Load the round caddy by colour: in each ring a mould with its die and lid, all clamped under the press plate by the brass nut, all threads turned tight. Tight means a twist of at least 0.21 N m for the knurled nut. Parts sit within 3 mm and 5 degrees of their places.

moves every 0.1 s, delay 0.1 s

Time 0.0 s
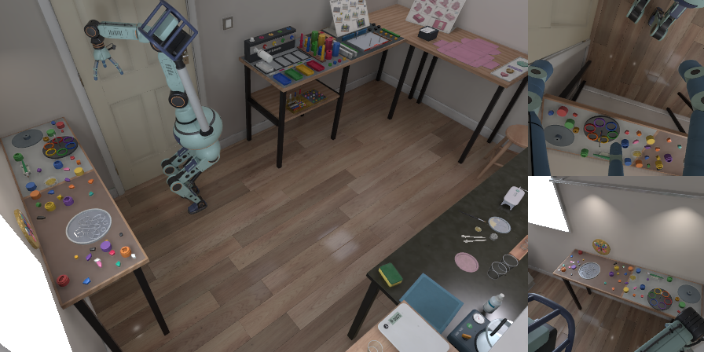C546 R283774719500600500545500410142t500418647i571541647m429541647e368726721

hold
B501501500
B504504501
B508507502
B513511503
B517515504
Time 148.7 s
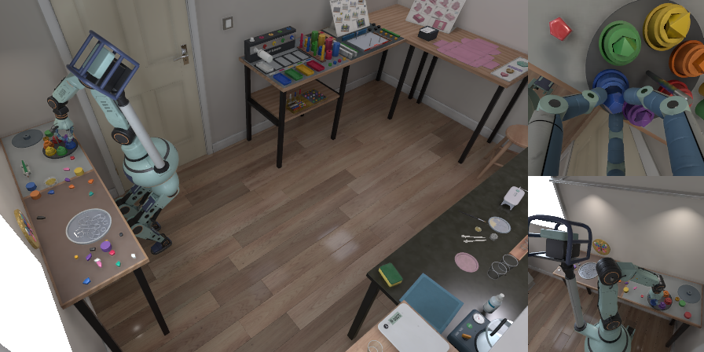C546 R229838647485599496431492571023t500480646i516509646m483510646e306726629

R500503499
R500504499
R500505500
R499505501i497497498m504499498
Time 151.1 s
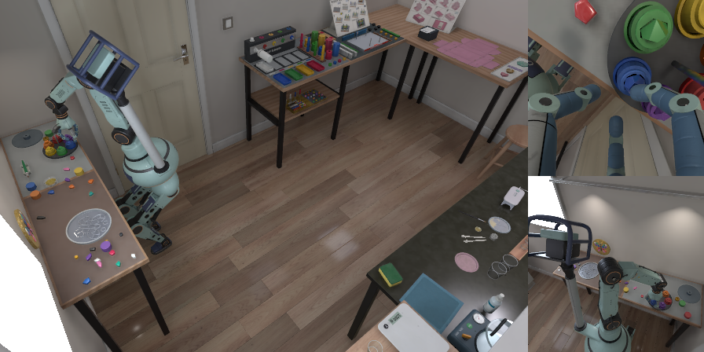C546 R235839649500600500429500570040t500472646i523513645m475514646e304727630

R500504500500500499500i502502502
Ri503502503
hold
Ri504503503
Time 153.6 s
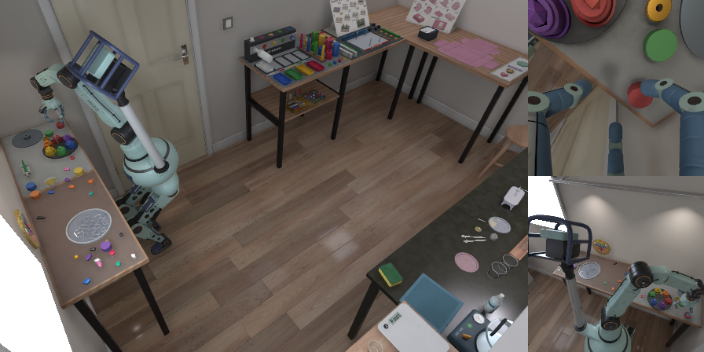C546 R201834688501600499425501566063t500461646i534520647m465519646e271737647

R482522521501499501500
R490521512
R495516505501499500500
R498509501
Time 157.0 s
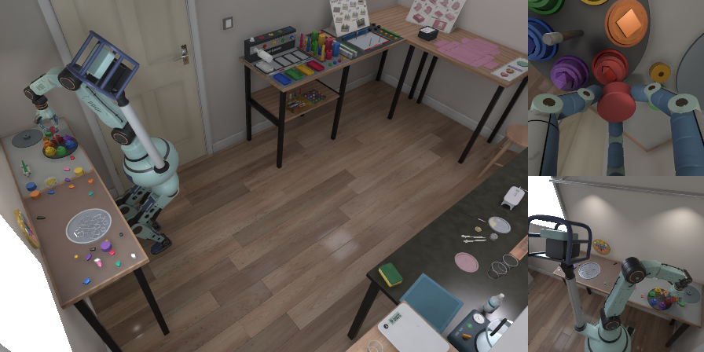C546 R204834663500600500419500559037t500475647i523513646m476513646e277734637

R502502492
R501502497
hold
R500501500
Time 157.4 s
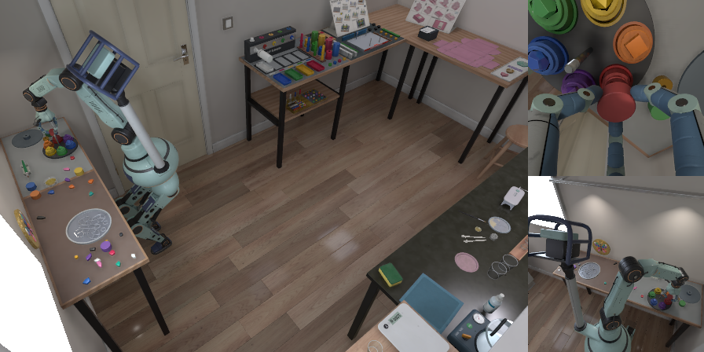C546 R205834659500600500419500558037t500475647i523513646m476513646e279733636

hold
hold
R500505500t500507497i491494497m509496497
R499509499t500513495i484490494m515493494
R499511499t500516493i479487490m520490491
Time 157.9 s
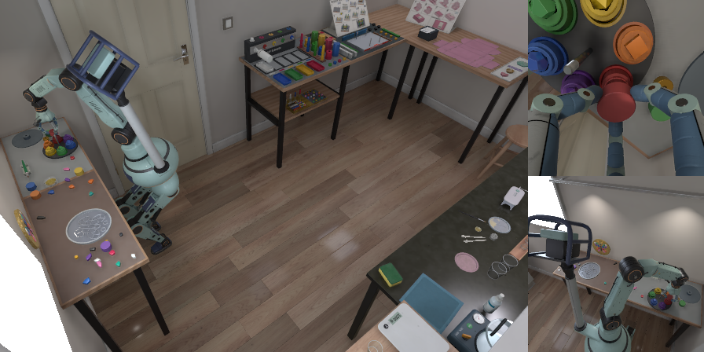C546 R205835659500600500419500558037t500475646i523513646m476513646e279733636

R500510500t500516493
R501508500
R500507500
R499507500i479488489m518490491
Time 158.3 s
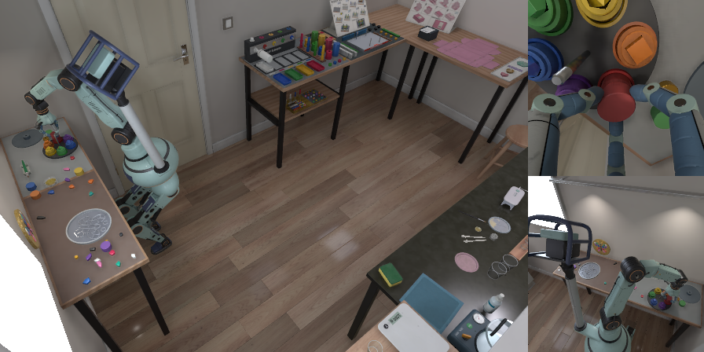C546 R205839659500600499419500558034t500476646i523513646m478513646e277734637

R500509500
R500509500
R500509500i480490491m516492493
hold
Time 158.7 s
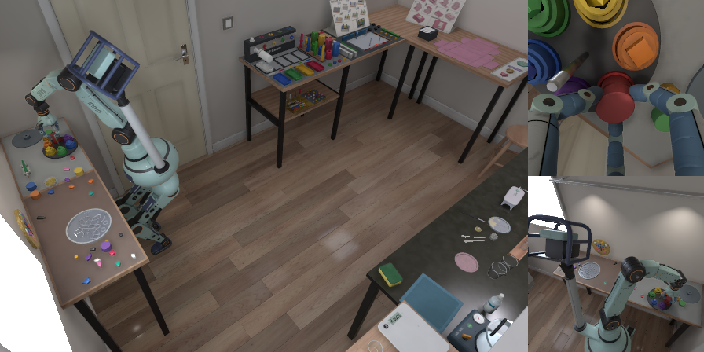C546 R205841658499600500419500558033t500475646i522511646m479511644e276734637

R500508501
R500508501500500499500i479490490m517491493
hold
hold
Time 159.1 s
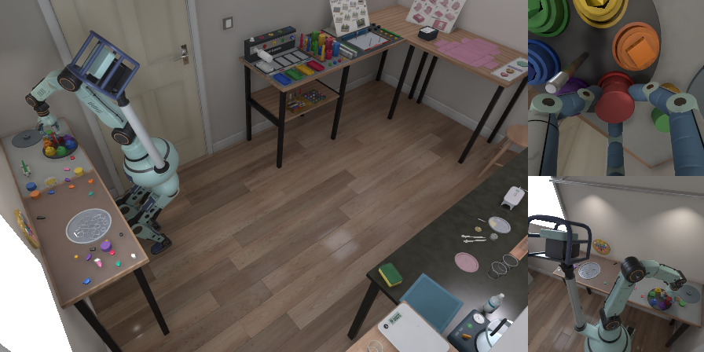C546 R205841658499600500419499558034t500475646i523511646m479511644e276734637

R500503501
R500500501
R499499502
R499500502
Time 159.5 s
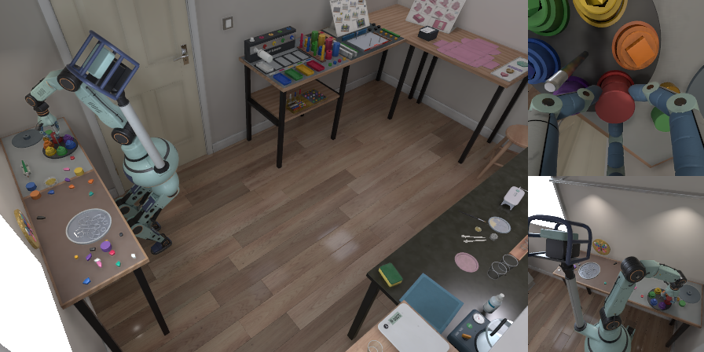C546 R205841659500600500419500558035t500474646i523511646m478512644e276734637

R499504501
R499507501
R500507500
R500506500m519488490
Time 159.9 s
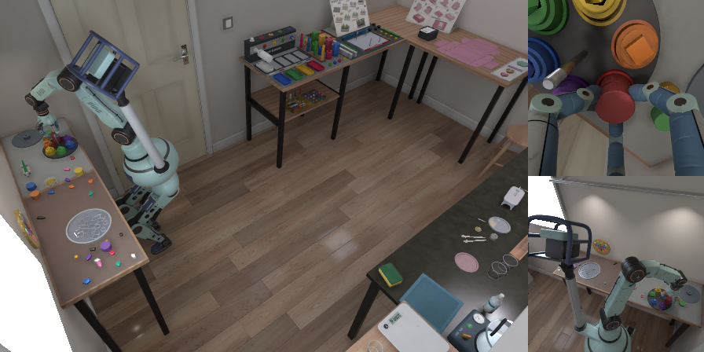C546 R204841659500600500419500558036t500474646i523511646m477513645e276735637

R500506500
R500505500
hold
hold
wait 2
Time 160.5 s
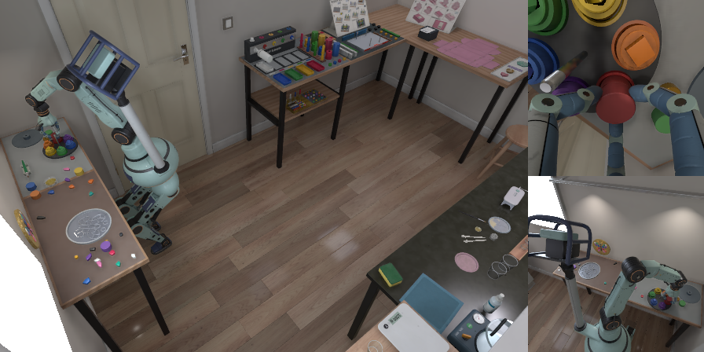C546 R204842659500600500419500558035t500475646i522512646m477513645e275735637

hold
Rt500516494i480489491
Rt500512496i485492494m515490493
R500504500t500504499i495497498m505497498
R500503500t500499500i501500500m499500500
R500502500t500497500i502501500m498501500
R500500500t500495500i504502500m496502500
R500498500t500487500i511507500m489506500
R500496500
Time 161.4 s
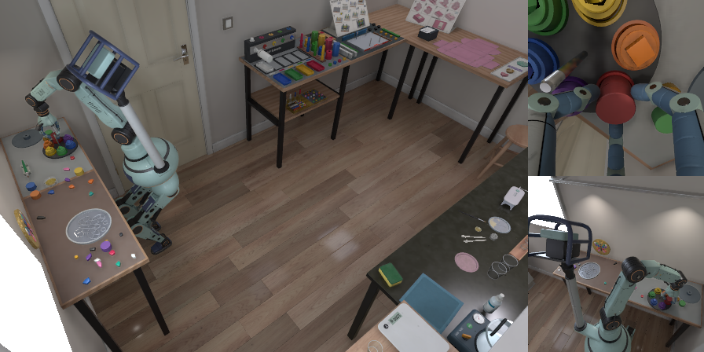C546 R204841659500600500419500558044t500470646i526514646m473515646e275735637

R500489500t500493500m494504500
R498481499i503502500m499501500
R492472495500499500500m500500501
R483469489500497500500
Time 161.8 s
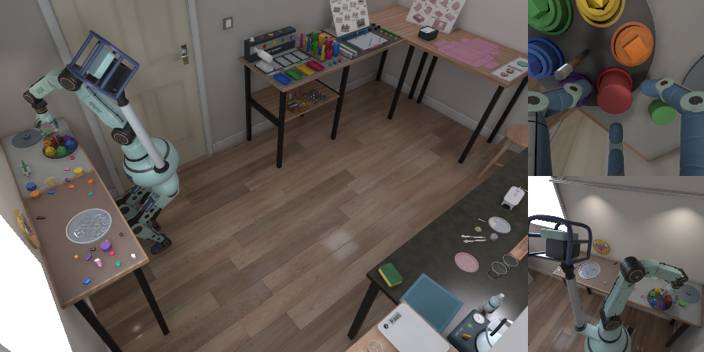C546 R204835658500600500419500558063t500461646i534519646m466520646e277734636

R472479479500497500500
R464493471500497500500
R469503462500497500500
R481506454500497500500
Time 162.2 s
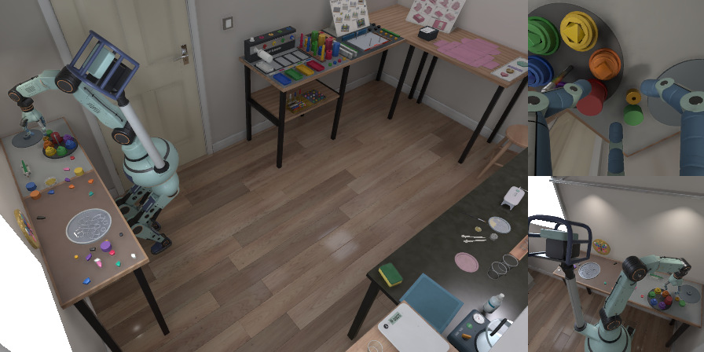C546 R191828648500600500416500554063t500461646i534519646m465520647e273736635

R495506449500497501500
R506507449499497501500
R513506449499497500500
R517506450499497500500
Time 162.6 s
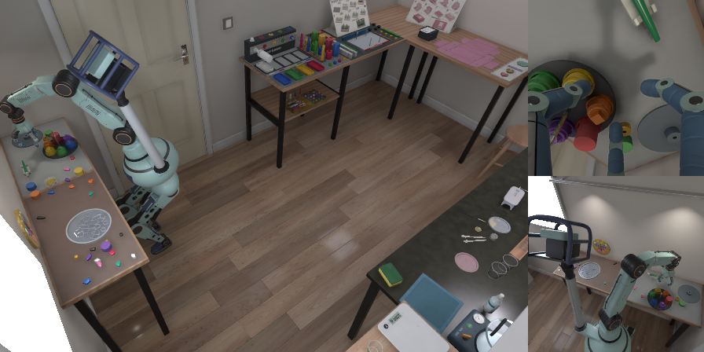C546 R190831626500600500414500551063t500461646i534519646m465520647e271738630

R518506451499497500500
R519506451499496500500
R519505450499496500500
R520505450500497500500
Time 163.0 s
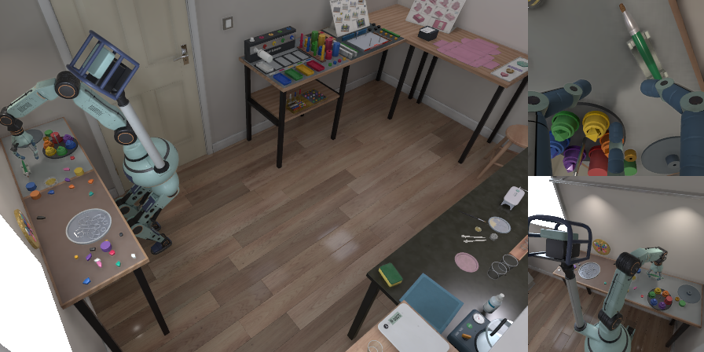C546 R198834605500600500411500546063t500461646i534519646m465520647e275737624

R519506451500497500500
R519506450499497500500
R519506450499497499500
R519506450499497499500
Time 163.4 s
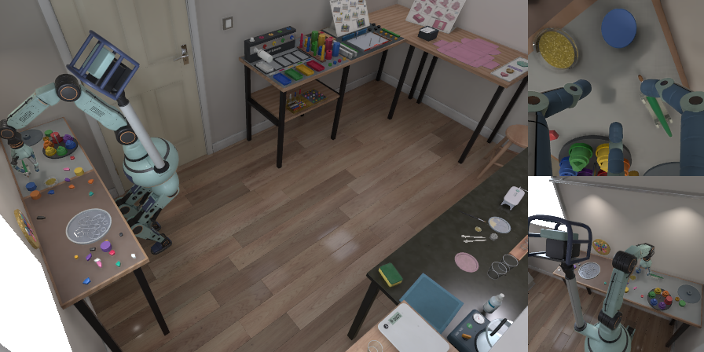C546 R206836583500600501409499542063t500461646i534519646m465520647e277737618

R519506451499497500500
R519506452499497500500
R517507458499497500500
R513509466
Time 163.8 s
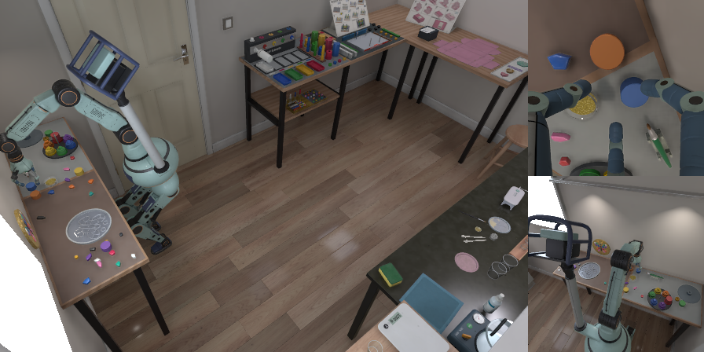C546 R214839562500600500407500538063t500461646i534519646m465520647e277739611

R508510478499498500500
R505511487
R502509494
R501505498
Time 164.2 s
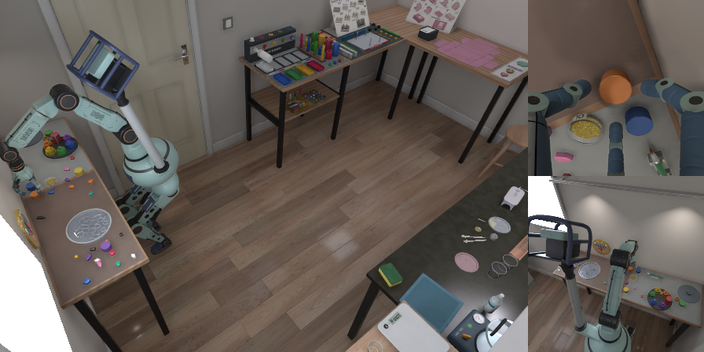C546 R218843553500600500407500536063t500461646i534519646m465520647e276742606

hold
hold
hold
R499505500t500504500i496498500m504497500
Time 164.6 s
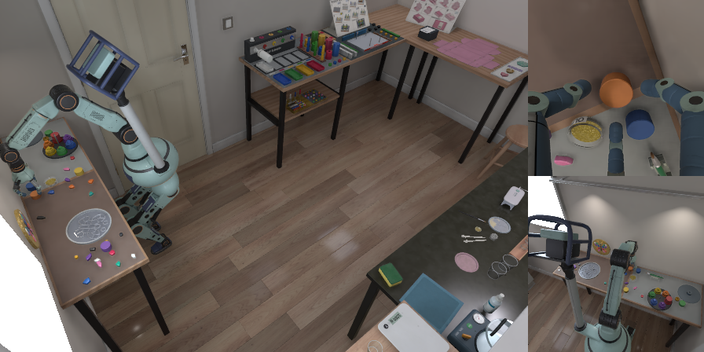C546 R218844553500600500407500536063t500461646i534519646m465520647e275742605

R500511500
R500514499t500504500m505497500
R500514499t500504500i496498500m505498500
R500509500t500504500m505498500
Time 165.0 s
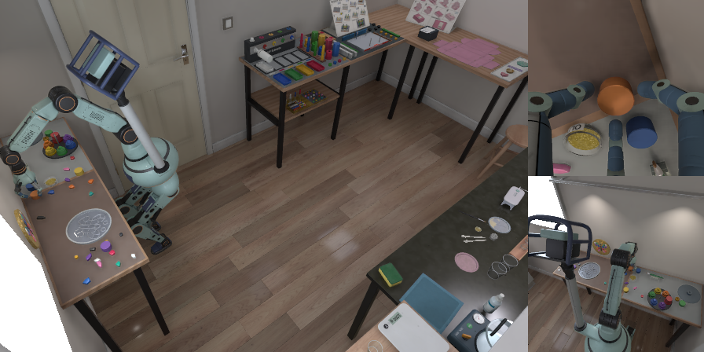C546 R218848553500600500407500536054t500465646i531518646m470517647e274744604

R500504501t500504501i496498501m505498500
Rt500504501i497498501m504497500
Rt500505500i496498500m504497500
Rt500506500i495497500m504497500
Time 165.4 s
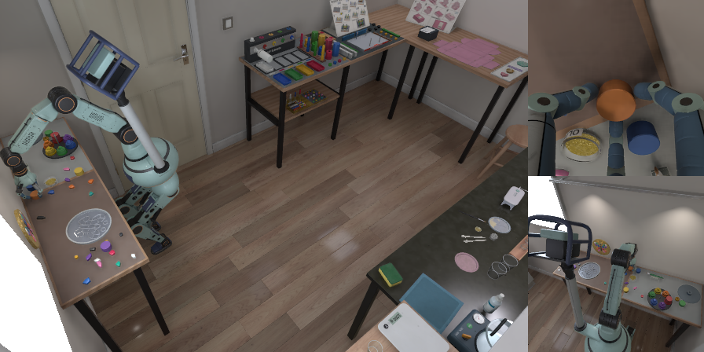C546 R218850553500600500407500536044t500470647i527515647m475514647e274744604

Rt500506500i495497500m505497500
Rt500502499i498499499m502499499
Rt500505497i494497497m507496497
R500499500t500506497i493496496m508495496
R500492500i493496497
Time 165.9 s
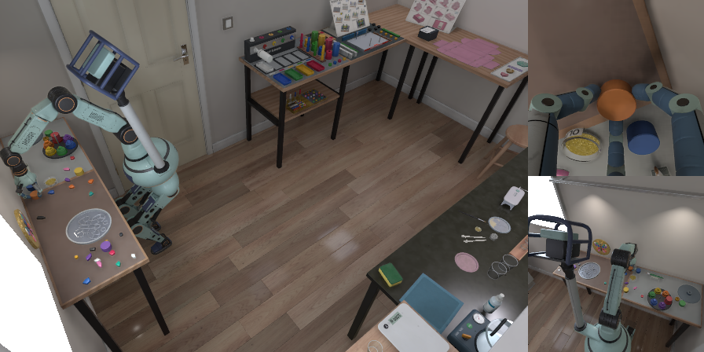C546 R218850553500600500407500536039t500473647i525514647m477513647e274744604

R499483503m507496497
R497476514i494496498
R494474526
R491480538
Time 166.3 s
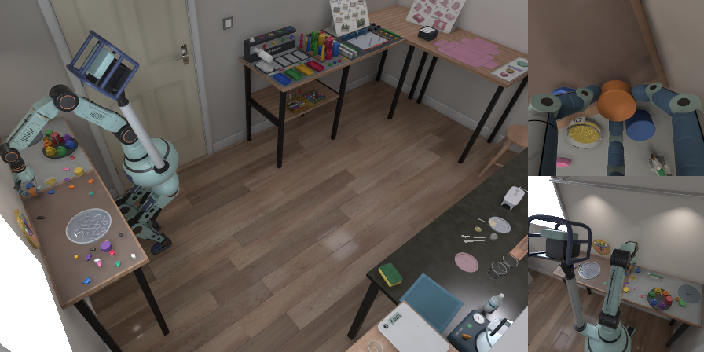C546 R217844556500600499407500536038t500473646i524514646m478513646e276742607

R490487546
R489492549
R489494550
R489494550
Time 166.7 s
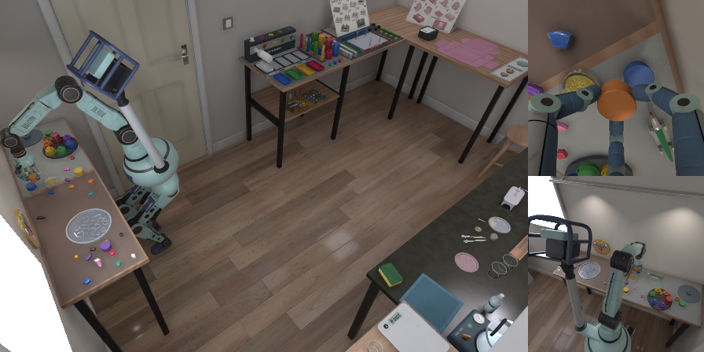C546 R213837574500600499407500536037t500473646i524514646m478513646e280737616

R489494549m505496498
R488495550
R488494550
R489494550
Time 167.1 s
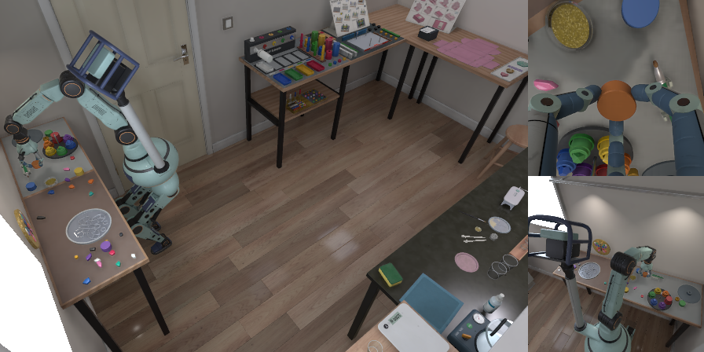C546 R208835596500600499407500536037t500473646i524514646m478513646e282734622

R489495550
R489495550
R489494550
R489494549
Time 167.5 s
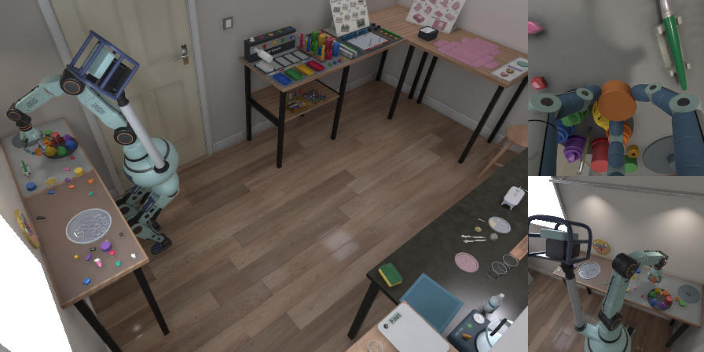C546 R204832618500600499407500535037t500473646i524514646m478513646e282733627

R489495549
R490499543502500500500
R492503536
R495507523m505495498
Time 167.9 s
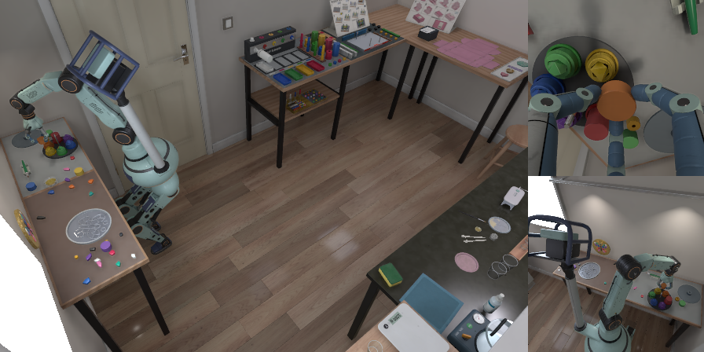C546 R199831639500600499407500536037t500473646i524514646m478513646e278734632

R497510512
R498508505
R499505501
hold
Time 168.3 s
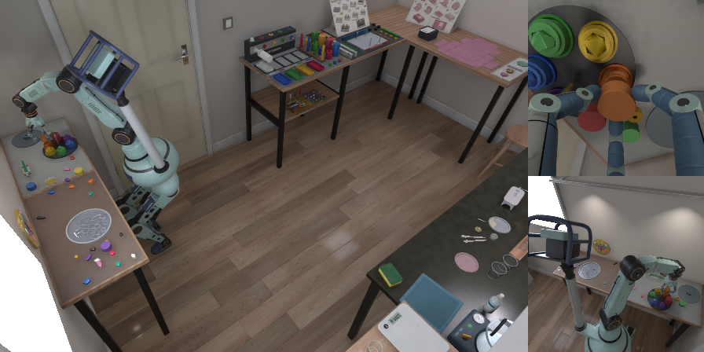C546 R197834645500600500407500535037t500473646i524514646m478513646e275735633

hold
R501500500
hold
R500501500t500507497i493495497m507494497
